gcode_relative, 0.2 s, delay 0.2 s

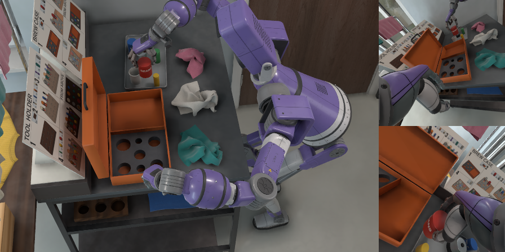R 550 -216 947, 0 0 -100, 100 -4 0, 48, tips 15 14 124, 24 77 126, 6 77 125, -10 43 56. L 538 373 982, 0 0 -100, -50 87 1, 32, tips 15 -23 124, 21 -70 126, 4 -70 125, -12 -70 122. Base. Camera 523 1233 2507, -6 -58 -81, -99 12 -2

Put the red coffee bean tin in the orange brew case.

T1 G91 G1 X10.5 Y31.3 Z-1.1 A0.2 B-0.3 C2.4 S32.8
T2 G91 G1 X0.0 Y0.0 Z0.0 A0.0 B0.0 C0.0 S31.5
